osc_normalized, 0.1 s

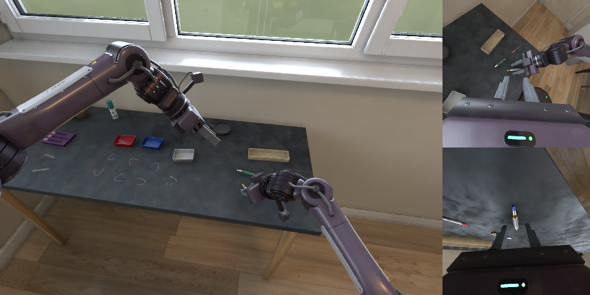R 579 -15 22, 43 41 -80, -69 73 0, 36. L 582 108 246, 8 -64 -77, -85 -45 28, 30. Camera 137 14 676, 69 11 -72, 16 -99 0

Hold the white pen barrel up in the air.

[-0.014, -0.033, 0.087, 0.000, 0.000, 0.000, 0.34, 0.000, 0.000, 0.000, 0.000, 0.000, 0.000, 0.46]
